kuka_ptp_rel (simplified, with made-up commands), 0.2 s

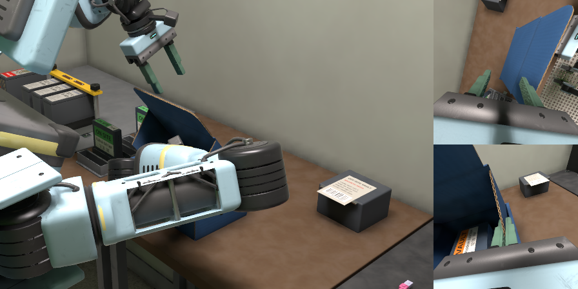R joints 124 25 -114 129 -164 97 117, 531 -84 120, 94 -2 -35, -4 -100 -4, 2. L joints 141 28 -86 95 -84 84 -16, 554 75 297, 38 -20 -91, -93 -13 -36, 62. Torso joints 397. Base. Camera -198 -926 733, 60 67 -43, 75 -66 2

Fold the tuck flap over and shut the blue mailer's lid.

R: PTP_REL {A1 0.00, A2 -0.06, A3 0.01, A4 -0.04, A5 0.03, A6 0.01, A7 -0.01}
R: GRIP(4.1)
L: PTP_REL {A1 -0.25, A2 -3.65, A3 0.26, A4 -2.04, A5 0.98, A6 1.07, A7 -2.91}
